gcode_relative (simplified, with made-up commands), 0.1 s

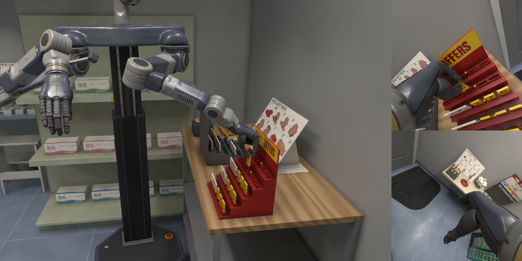R 532 -193 414, 0 0 -100, 100 0 0, 96, tips 15 -12 123, 21 106 124, 4 106 125, -13 107 122, -28 104 102. L 437 425 201, -1 12 -99, -8 -99 -12, 1, tips 15 -38 124, 24 -54 125, 6 -54 125, -10 -43 56, -22 -42 51. Base. Camera 1415 -47 700, -91 24 -35, 25 97 1

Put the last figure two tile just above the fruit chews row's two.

T2 G91 G1 X-0.2 Y-0.1 Z-3.5 A0.0 B0.0 C0.0 S0.0
